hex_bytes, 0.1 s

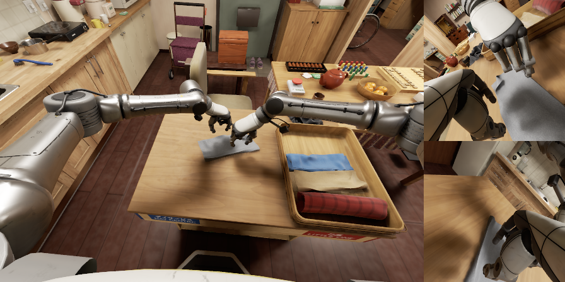R 120 570 450, -4 100 7, -99 -3 -17, 26, tips 14 21 134, 17 80 135, 7 47 80, -11 44 72. L 38 574 533, 1 100 0, -97 1 -23, 27, tips 14 -21 134, 16 -81 136, 7 -47 80, -11 -43 72. Base. Camera 638, 0 78 63, 100 0 0

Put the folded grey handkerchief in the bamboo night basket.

7FC84182B7F07F27C7BFD8008008008008008008008008008008008007F17D781B8037F27DDBDA800800800800800800800800800800800800800800800
